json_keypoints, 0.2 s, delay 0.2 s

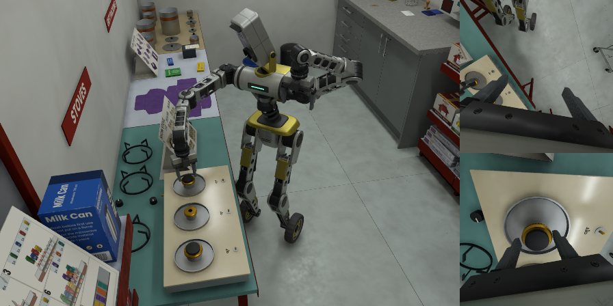R 607 -102 135, 7 10 -99, -83 56 0, 64. L 330 310 490, 0 0 -100, 0 100 0, 110. Base. Camera 1577 849 1285, -64 -46 -61, -54 84 -6
{"right": {"points": [598.9, -113.9, 254.2, 642.1, -125.2, 135.3, 572.9, -78.4, 135.0]}, "left": {"points": [329.9, 310.5, 610.2, 329.9, 375.5, 490.2, 330.0, 245.5, 490.2]}, "base": [0.0, 0.0, 0.000]}

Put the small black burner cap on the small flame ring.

{"right": {"points": [598.2, -117.0, 278.3, 641.4, -128.4, 159.3, 572.2, -81.5, 159.1]}, "base": [-0.1, 0.1, 0.000]}
